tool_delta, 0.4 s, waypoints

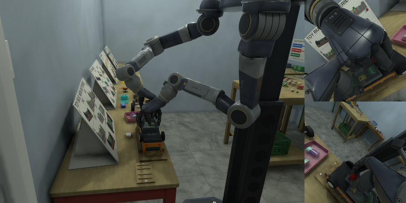R -15 409 999, 0 100 0, 92 0 39, 17, tips 15 31 124, 24 62 125, 6 63 125, -10 43 56, -22 42 50. L -2 435 912, -1 100 1, 99 1 13, 68, tips 15 -6 124, 24 -89 126, 7 -89 125, -10 -43 56, -22 -42 51. Base. Camera 530, 1 34 94, 100 -2 0

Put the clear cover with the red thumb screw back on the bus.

R500500502500500501486t502511497i499495498m500495498r500500500l501500500 L500500510499500500486t505451488i498525497m500525494r500501500l500500500 B500501501
